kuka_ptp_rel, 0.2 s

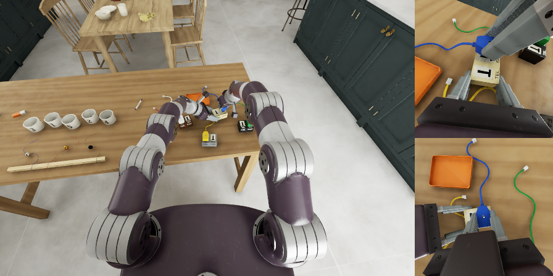R joints -6 58 21 47 18 28 -30, 694 -90 75, 44 19 -88, 38 -92 -1, 29. L joints -8 83 9 32 -117 -46 -102, 676 -41 21, 28 -69 -66, -92 -38 0, 54. Torso joints 701. Camera 16 0 765, 56 0 -83, 0 -100 0

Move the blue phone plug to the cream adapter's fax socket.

R: PTP_REL {A1 0.00, A2 0.81, A3 0.12, A4 -0.41, A5 0.32, A6 -0.49, A7 -0.36}
R: GRIP(19.9)
L: GRIP(44.3)
